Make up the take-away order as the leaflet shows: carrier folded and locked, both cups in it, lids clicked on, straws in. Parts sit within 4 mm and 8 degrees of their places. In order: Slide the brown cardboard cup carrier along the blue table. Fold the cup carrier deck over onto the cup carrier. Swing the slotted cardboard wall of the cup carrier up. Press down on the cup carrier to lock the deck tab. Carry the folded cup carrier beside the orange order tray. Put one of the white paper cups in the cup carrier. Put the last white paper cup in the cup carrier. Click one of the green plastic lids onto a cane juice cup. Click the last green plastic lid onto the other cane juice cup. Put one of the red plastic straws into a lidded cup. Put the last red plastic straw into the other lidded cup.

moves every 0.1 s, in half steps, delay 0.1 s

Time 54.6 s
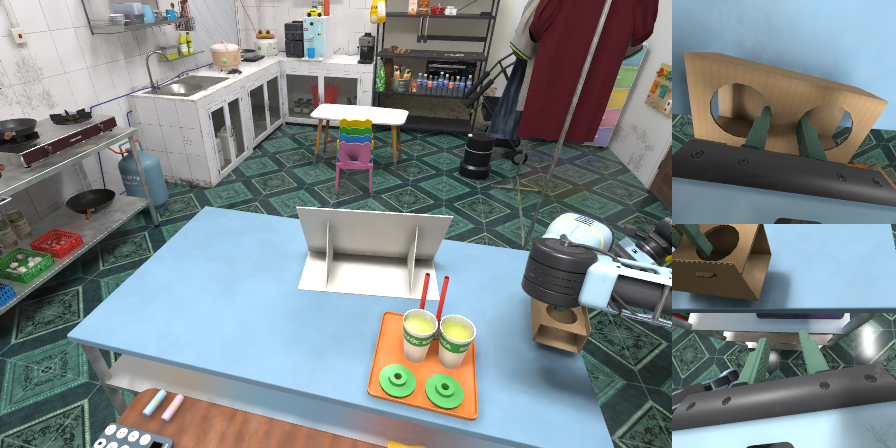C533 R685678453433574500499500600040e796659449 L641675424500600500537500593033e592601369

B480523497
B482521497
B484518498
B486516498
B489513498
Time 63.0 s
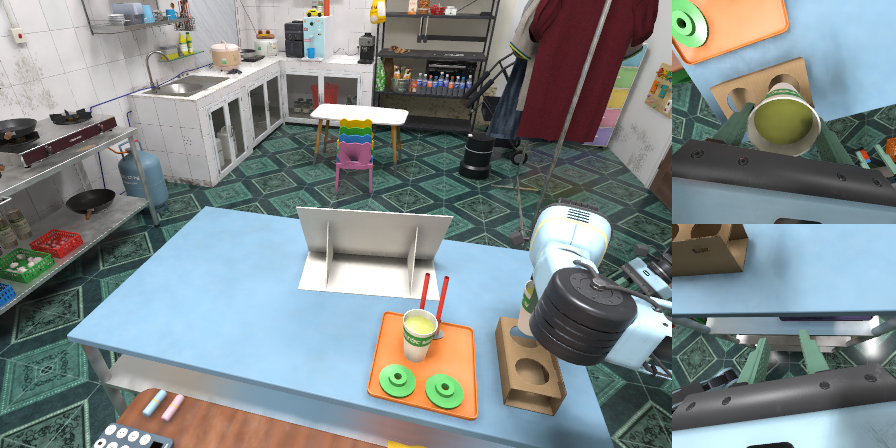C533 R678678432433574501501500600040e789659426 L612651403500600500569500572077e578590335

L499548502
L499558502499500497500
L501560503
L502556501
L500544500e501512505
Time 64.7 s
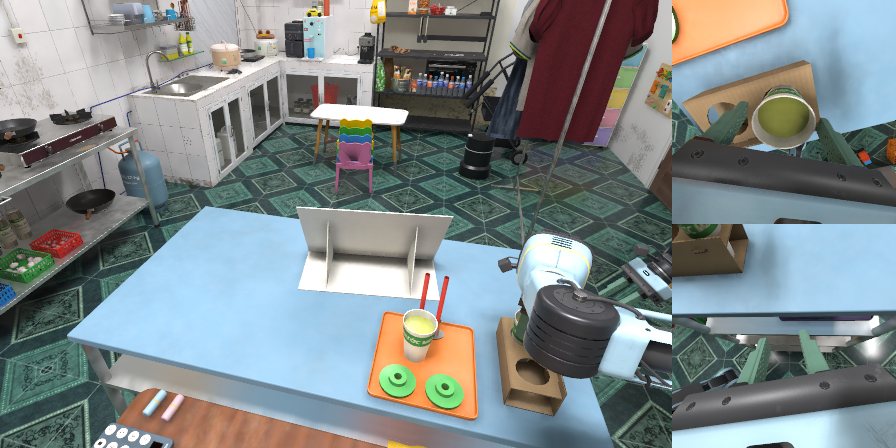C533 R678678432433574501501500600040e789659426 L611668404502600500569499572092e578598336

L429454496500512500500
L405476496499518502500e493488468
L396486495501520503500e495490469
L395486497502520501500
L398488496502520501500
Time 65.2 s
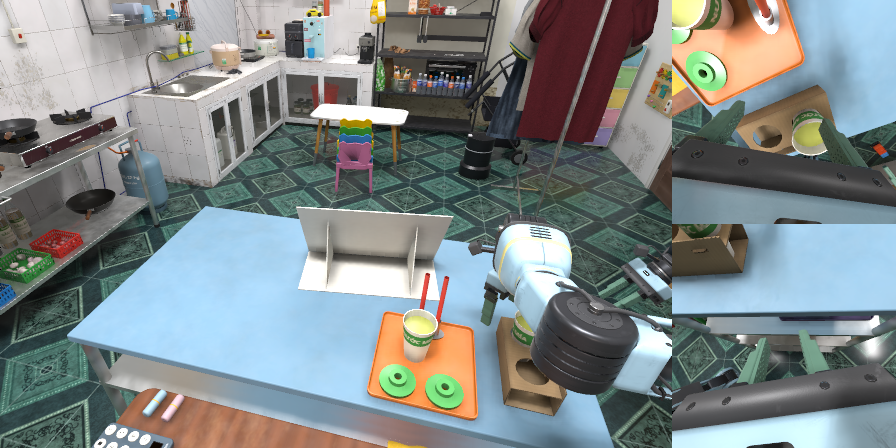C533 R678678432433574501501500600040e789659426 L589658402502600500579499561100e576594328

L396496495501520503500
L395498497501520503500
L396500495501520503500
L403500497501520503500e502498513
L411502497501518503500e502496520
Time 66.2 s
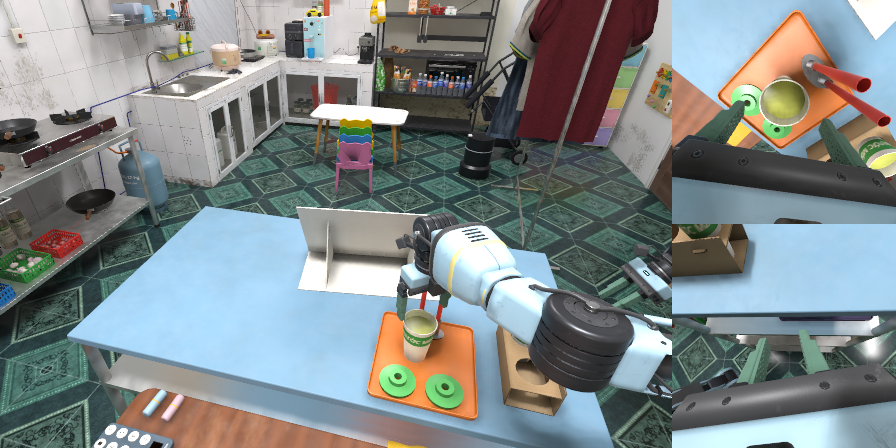C533 R678678432433574501501500600040e789659426 L547657400500600500593500537100e577595330

hold
L500502500
L502516501
L501532503
L501548503
L499554502
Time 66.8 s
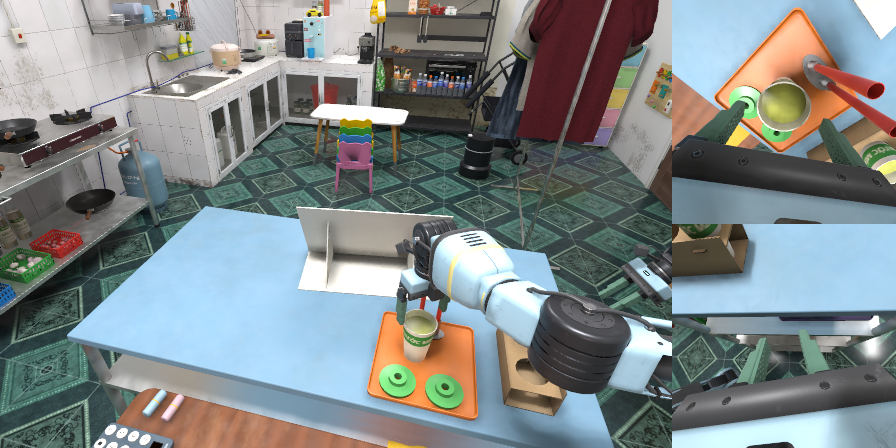C533 R678678432433574501501500600040e789659426 L547662401500600500593500537100e577597330

L499548502
L500538500
L500528500
L500520500
L500512500
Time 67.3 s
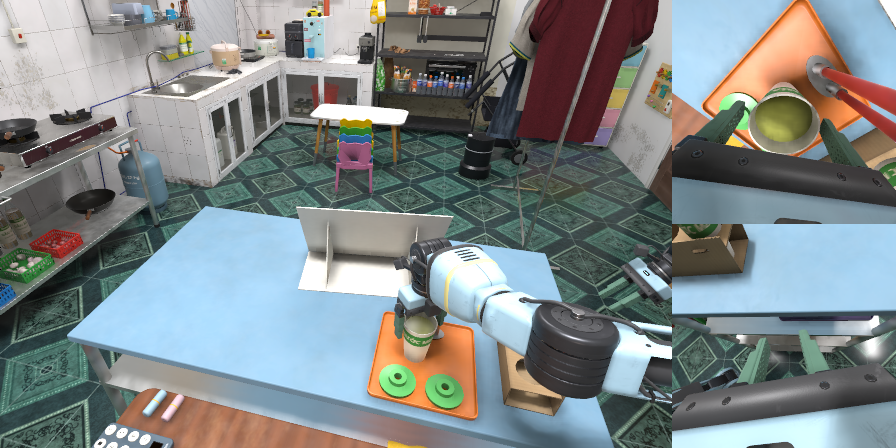C533 R678678432433574501501500600040e789659426 L547673401500600500593500537100e577602332

L500504500
hold
L500498500500500500473
hold
L500500500
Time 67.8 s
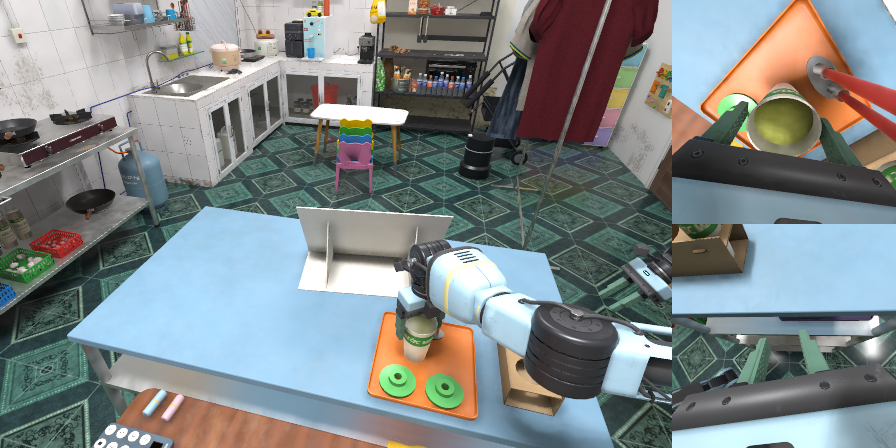C533 R678678432433574501501500600040e789659426 L547674401500600500593500537084e577602332

hold
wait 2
L503482499
L509462496e497478489
L532446489500498500500
L557444478500496500500
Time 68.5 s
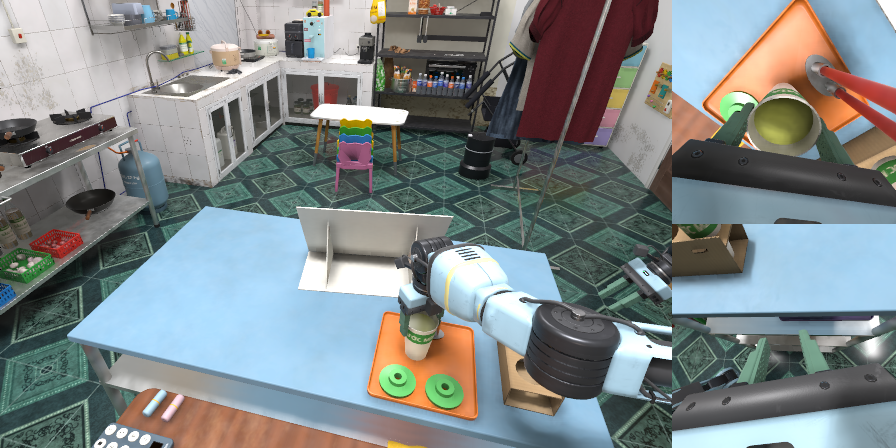C533 R678678432433574501501500600040e789659426 L548670400500600500593500537077e577600331

L574454471500494500500
L584460468499492497500
L586464467499492497500
L588464468498492499500
L589464466498492499500
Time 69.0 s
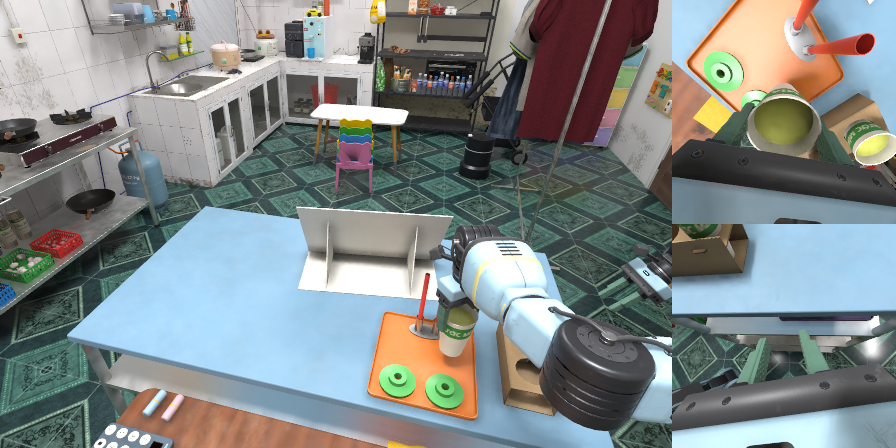C533 R678678432433574501501500600040e789659426 L568658393500600500591500542077e575596317

L589466466501494498500
L592472465501494498500e501488478
L592480465498492499500
L586488467498492499500
L577494471499494497500
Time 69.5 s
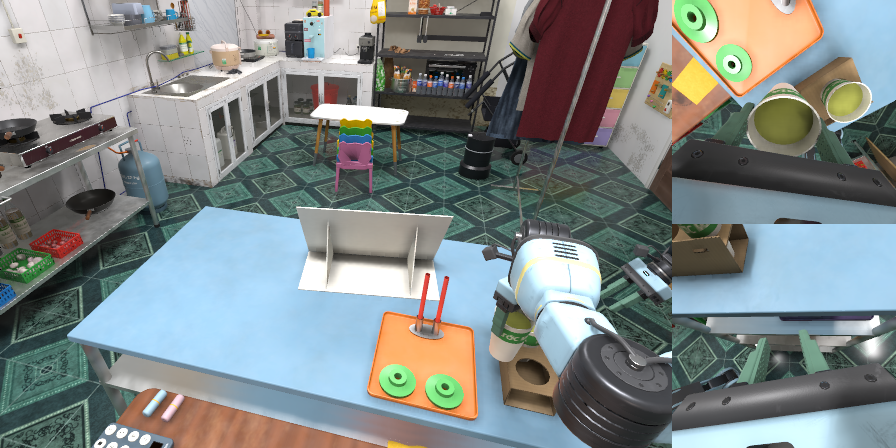C533 R678678432433574501501500600040e789659426 L592651384500600500588500548077e575594309

L559498479499496497500
L539500485500496500500
L520500493
hold
hold
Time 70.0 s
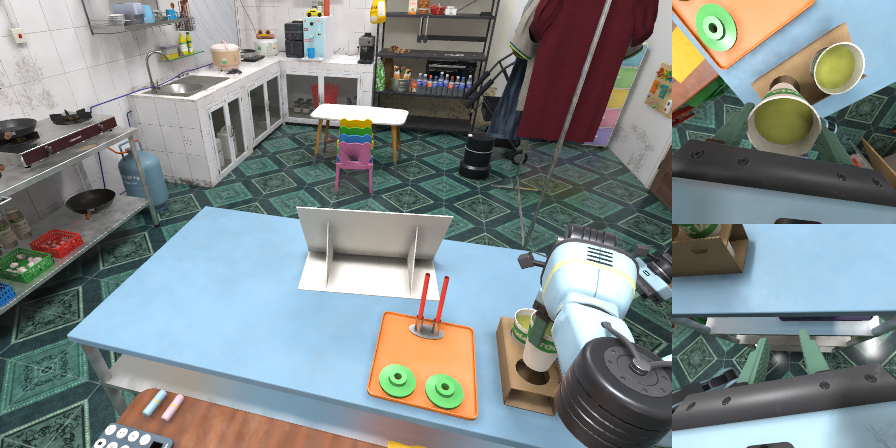C533 R678678432433574501501500600040e789659426 L606650379500600500585500552077e575594309

hold
L502514501499500497500
L503534502
L502550501
L502558501
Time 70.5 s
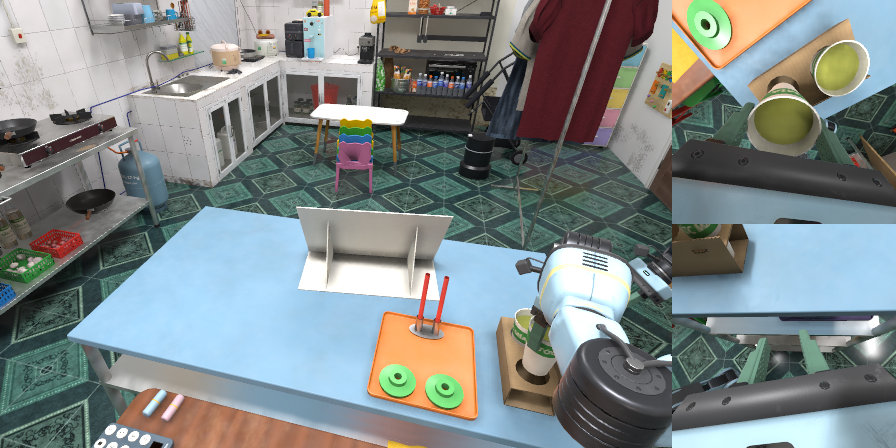C533 R678678432433574501501500600040e789659426 L607656379501600500585499552077e575595309

L501562498e500512507
L501558498
L500544500501500498500
L500534500
L500522500
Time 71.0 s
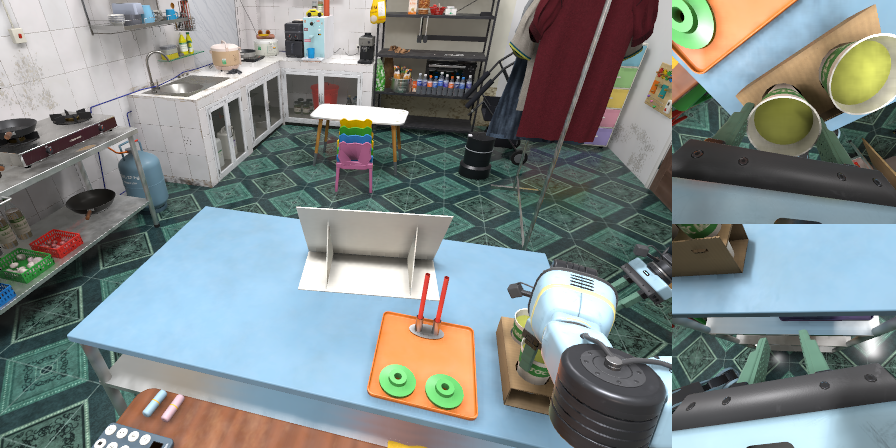C533 R678678432433574501501500600040e789659426 L607671379502600500586499552077e575599311

L503518499498500499515
L501510498
L500502500
hold
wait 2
L500478500
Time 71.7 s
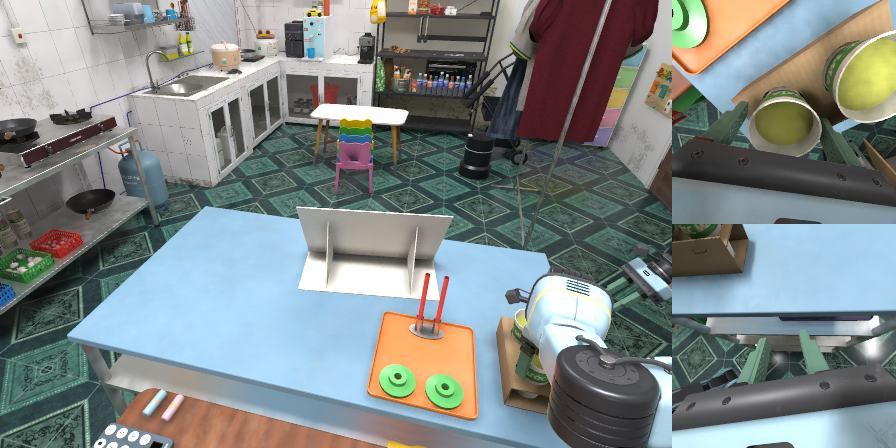C533 R678678432433574501501500600040e789659426 L607674379502600499586499552092e575600312

L496454500
L478438499
L456436495499498502464
L428454493501496503500
L405478493502496501500
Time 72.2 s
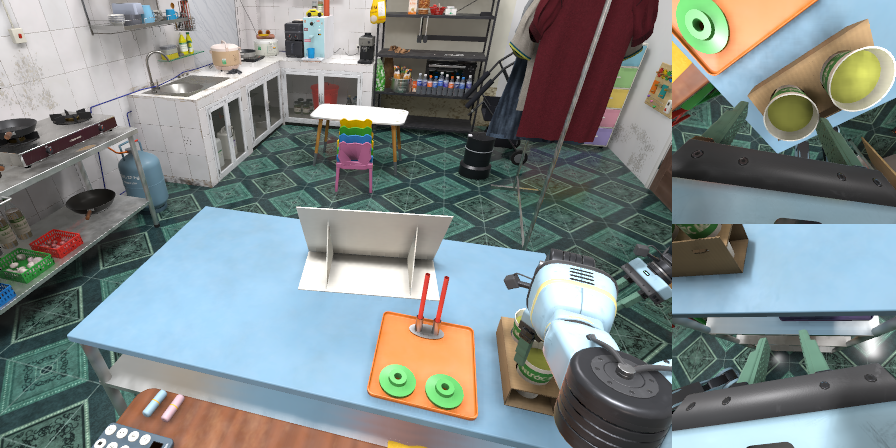C533 R678678432433574501501500600040e789659426 L602662379502600499585499552086e575597307

L397504494500496500500
L400526493499496502500
L409550493499496502500e500504496
L418564494502496501500
L426568496502496501500
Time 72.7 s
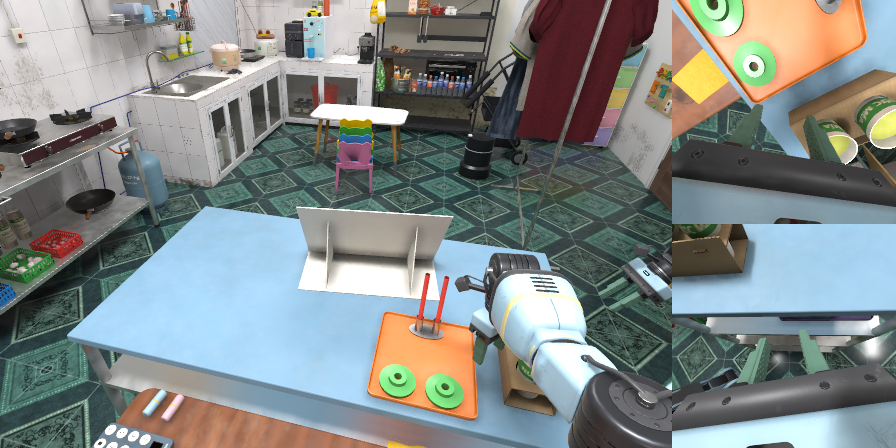C533 R678678432433574501501500600040e789659426 L576665376501600499583499556056e576598301

L434566494501496503500
L451552497
L469534498
L487516499
L497506501500498500500
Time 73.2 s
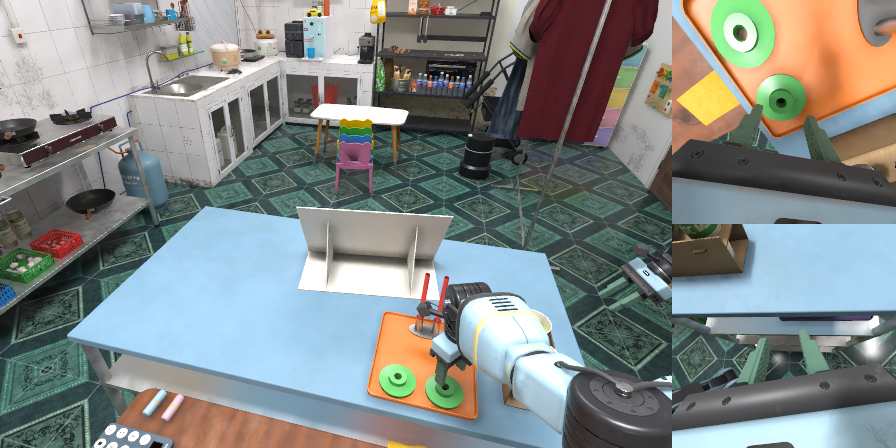C533 R678678432433574501501500600040e789659426 L560680375501600500582499558056e576601304

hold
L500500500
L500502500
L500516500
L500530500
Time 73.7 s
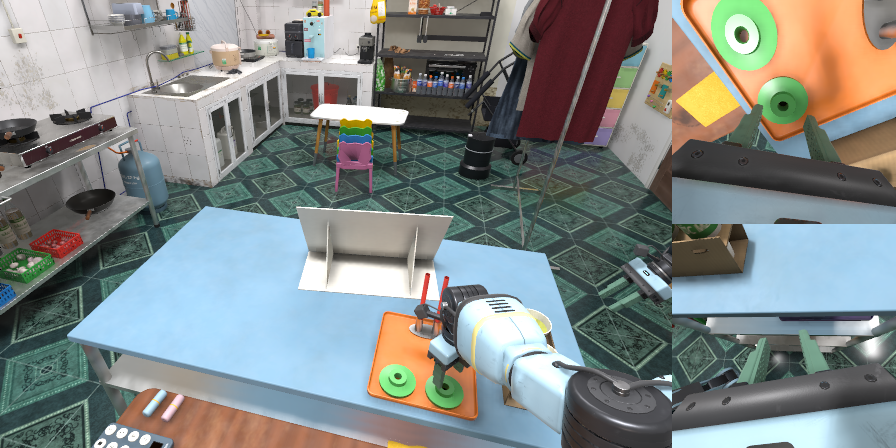C533 R678678432433574501501500600040e789659426 L559681375501600500581499558056e576602304

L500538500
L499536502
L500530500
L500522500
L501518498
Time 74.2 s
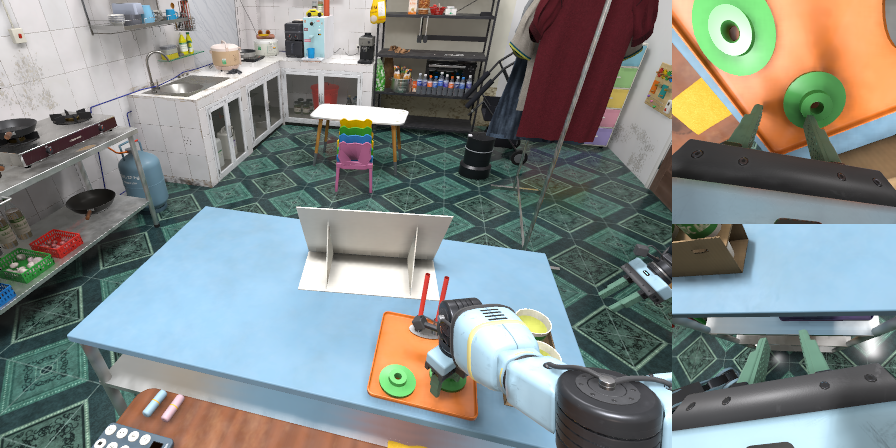C533 R678678432433574501501500600040e789659426 L559690375501600500581499558056e576604307

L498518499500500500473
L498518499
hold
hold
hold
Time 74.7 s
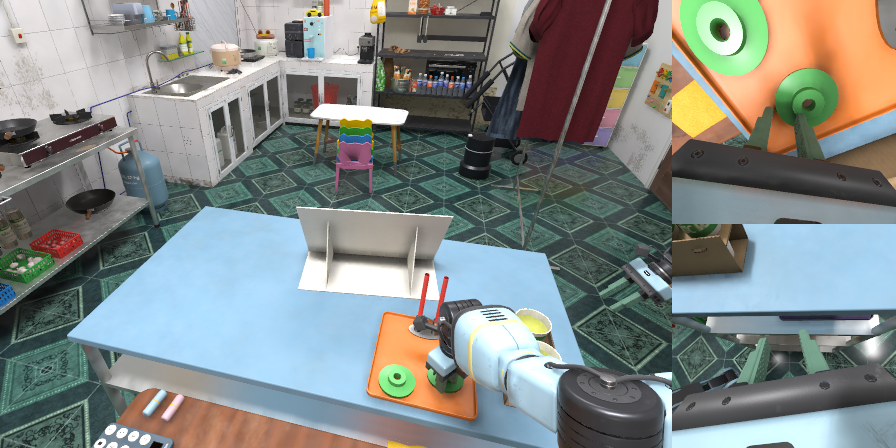C533 R679678432433574501501500600040e789659426 L560691376502600502582497558029e576605307

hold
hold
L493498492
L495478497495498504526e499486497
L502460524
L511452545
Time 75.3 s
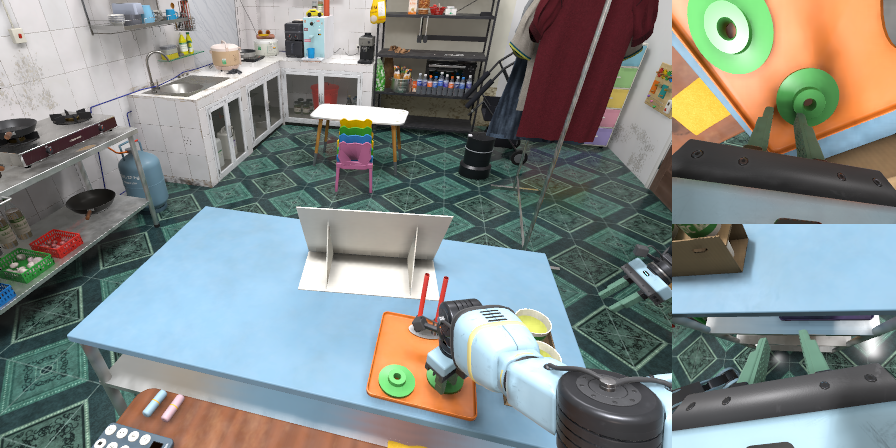C533 R678678432433574501501500600040e789659426 L559689375501600501581499558031e576604307

L512464544
L507478532
L503490518
hold
hold
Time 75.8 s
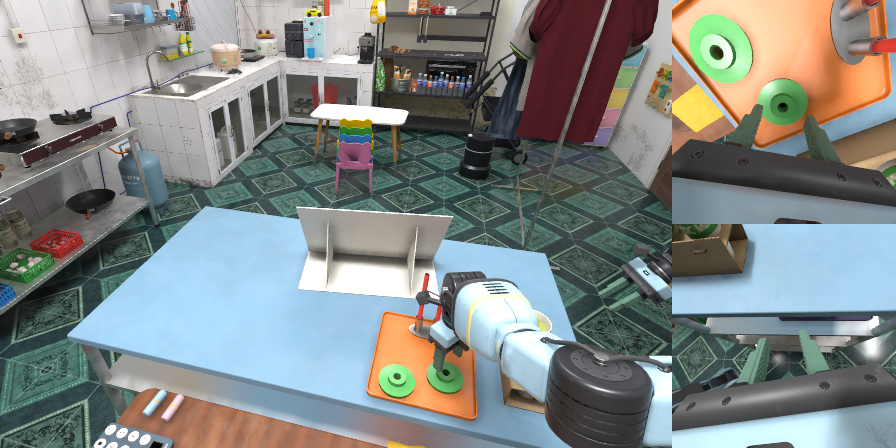C533 R678678432433574501501500600040e789659426 L561681385500600500581500559055e575602313

hold
L501516498
L500534496
L500540496
L501538498
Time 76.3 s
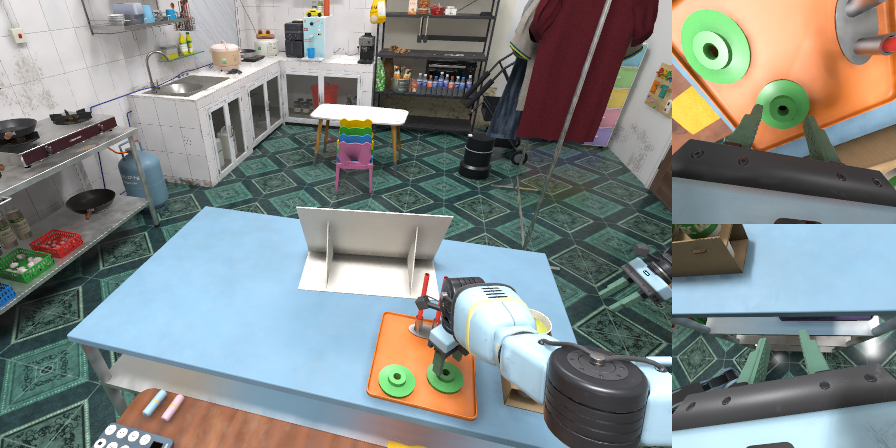C533 R678678432433574501501500600040e789659426 L562685384500600500581500559055e575603314

L501530498
L501522498
L500516500
L500514500
L500508500
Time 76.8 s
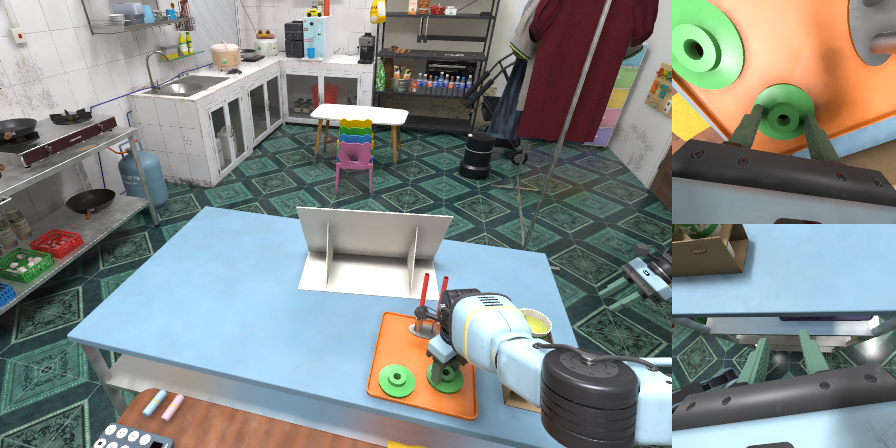C533 R678678432433574501501500600040e789659426 L562692384500600500581500559055e575605315

hold
L500502500500500500473
hold
hold
hold
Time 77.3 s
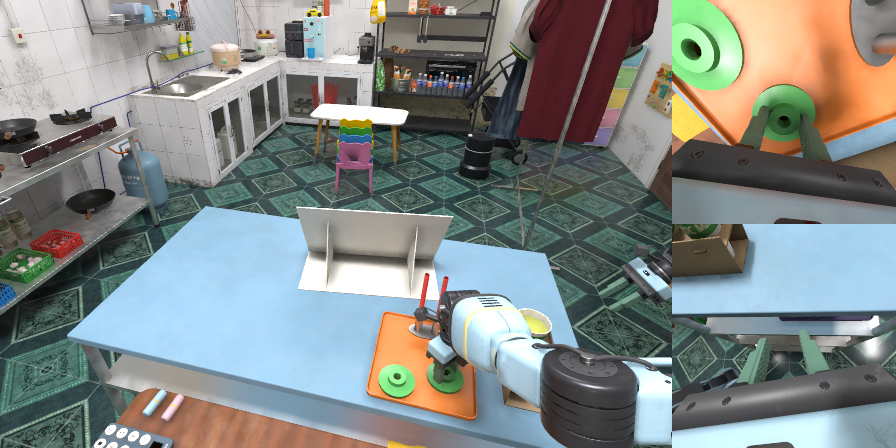C533 R678678432433574501501500600040e789659426 L562692384500600500581500559039e575606316

hold
hold
L502484501
L506462501501500498492e498482492
L519442504
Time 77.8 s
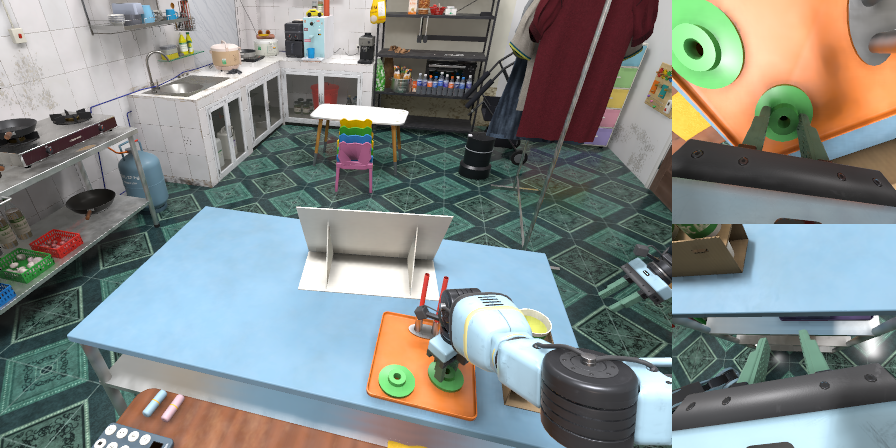C533 R678678432433574501501500600040e789659426 L562690384500600500581500559036e575605315

L535432504500498500500
L551428509497496501500
L560428512498496499500
L562430513498496499500
L563432511498496499500
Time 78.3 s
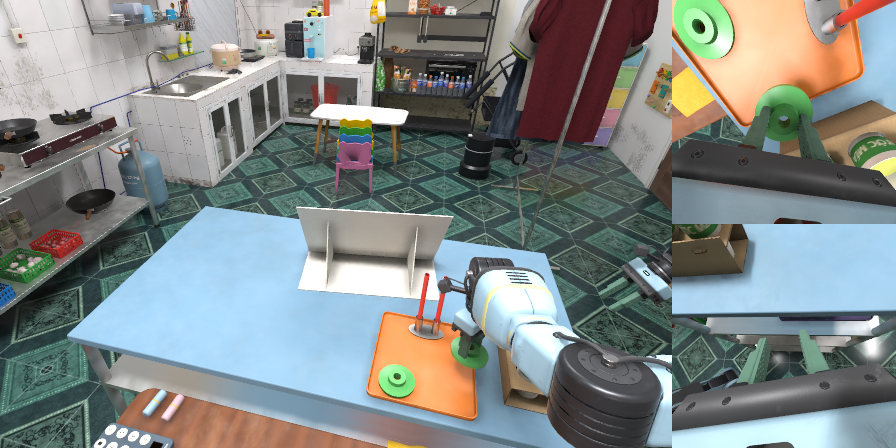C533 R678678432433574501501500600040e789659426 L574671387500600500579500561036e575599312

L566432510500496500500e501476510
L566434510500494500500e502474517
L565444512e501480522
L560456512499496497500e501482522
L547466511e502486520
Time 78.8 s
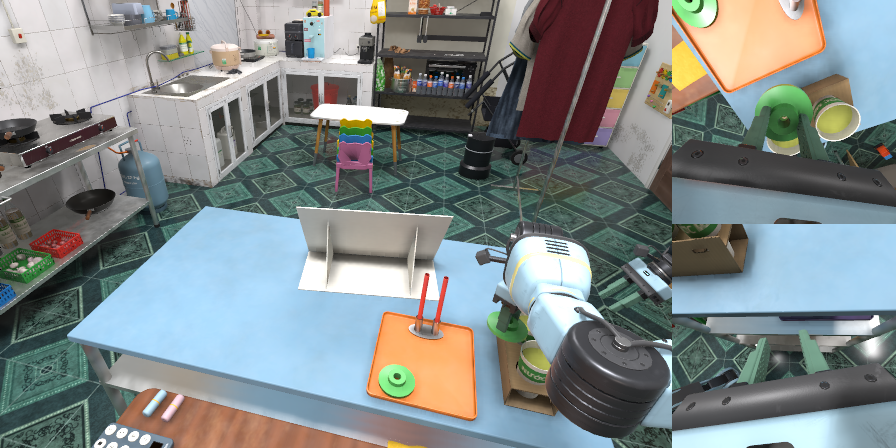C533 R678678432433574501501500600040e789659426 L592654390500600500577500564036e575594315

L531482506
L515494502
L504498500
hold
hold
L511508509
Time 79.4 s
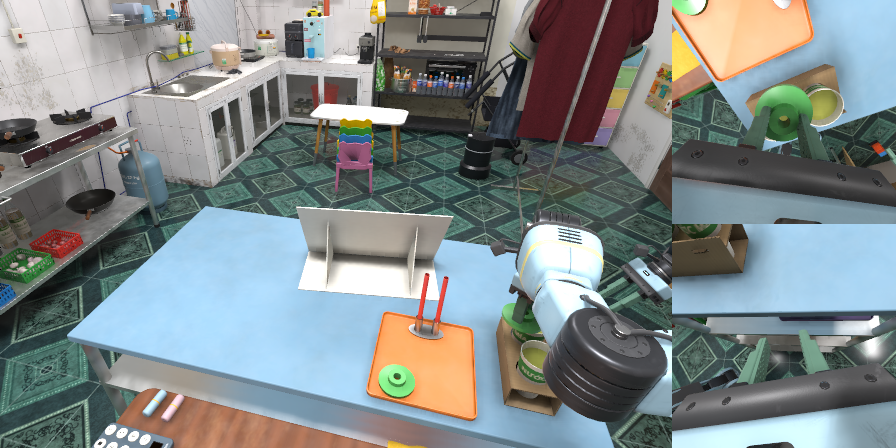C533 R678678432433574501501500600040e789659426 L598650391501600500576499565036e576592318

L527516521
L543524534
L551530539
L551534539
L544534535e512504555
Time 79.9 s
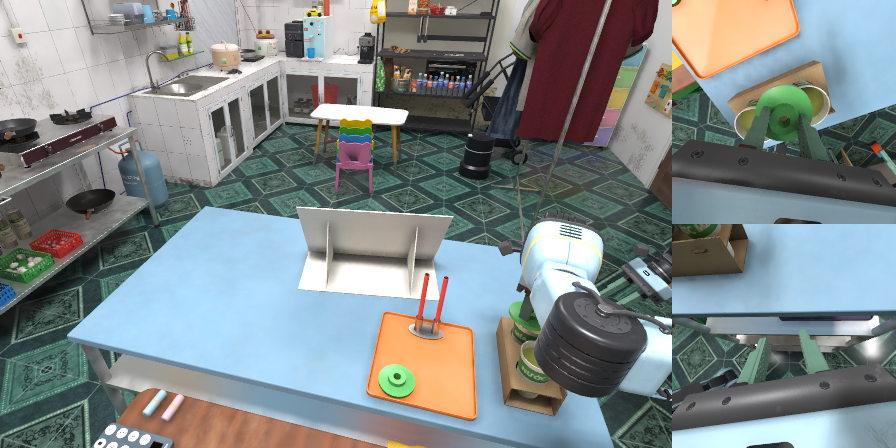C533 R678678432433574501501500600040e789659426 L606655398501600500576500565036e577593328

L529534522
L513532510
L503526502
L500518500
L500516500
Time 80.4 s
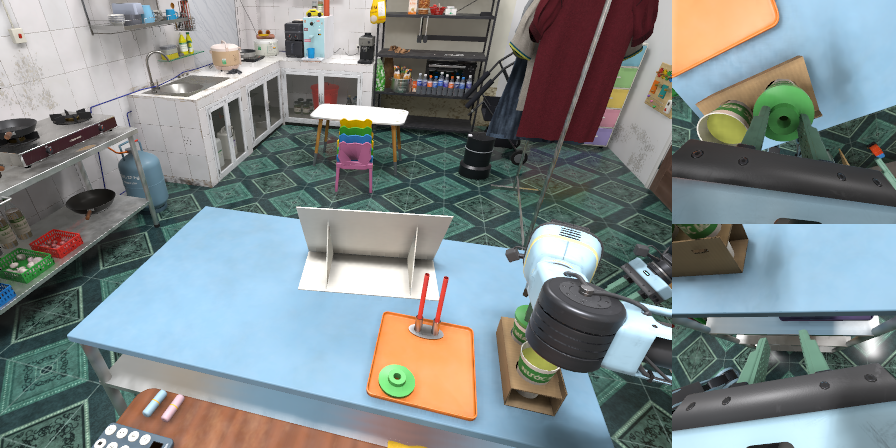C533 R678678432433574501501500600040e789659426 L613664403501600500576499565038e578595336

L500514500
L500514500
L500520500
L500526500
L500528500
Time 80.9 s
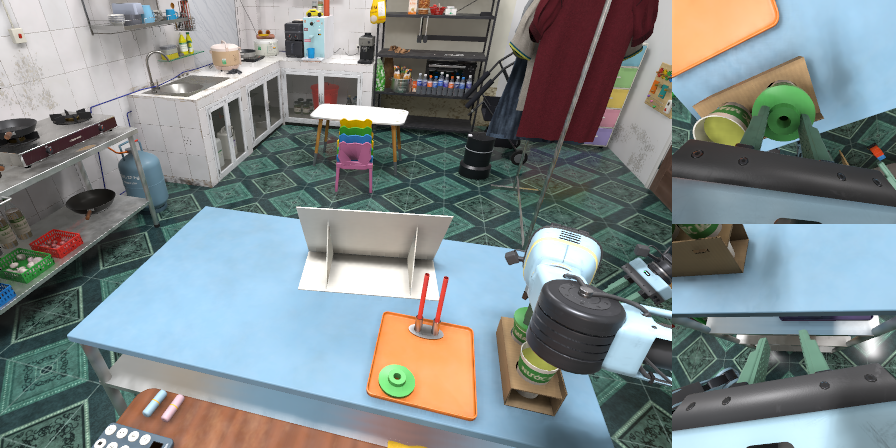C533 R678678431433574501501500600040e789659426 L613665403500600501576500565039e578596336

L501528498
hold
L501518498
L501506498
L500500500
